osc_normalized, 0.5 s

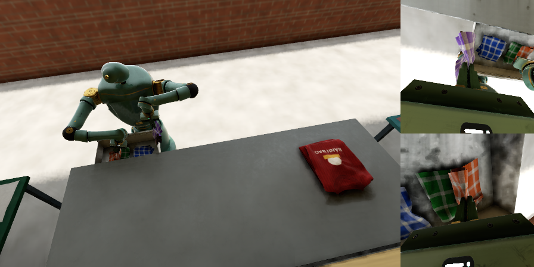R 394 -168 740, 0 -45 -89, 1 -89 45, 3. L 403 160 970, -1 0 -100, -2 -100 0, 3. Base. Camera 1302 377 1955, -62 7 -78, 16 99 -4

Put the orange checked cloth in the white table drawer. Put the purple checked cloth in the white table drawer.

[0.009, 0.168, -0.182, -0.264, 0.009, -0.008, 0.92, 0.000, 0.000, 0.000, 0.000, 0.000, 0.000, 0.99, 0.000, 0.000, 0.000]
